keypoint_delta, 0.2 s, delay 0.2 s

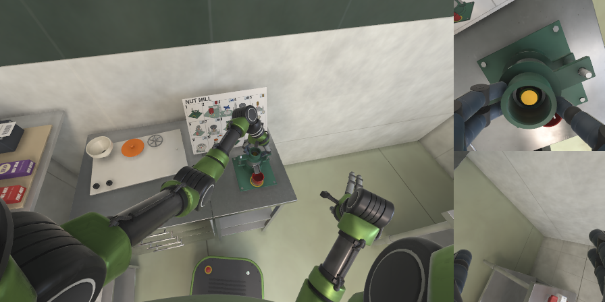R 413 671 256, 42 62 66, 34 -78 52, 126, tips 0 -75 146, 12 74 147, -12 74 147. L 132 781 499, -1 100 1, 94 1 -33, 48, tips 0 33 145, 12 -32 146, -12 -31 146. Base. Camera 918, 0 84 55, 100 0 0

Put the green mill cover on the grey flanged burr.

R500500500t500500500i500500500m500500500 L500501500507500497493500502t500505500i500496500m500496500 B500500500
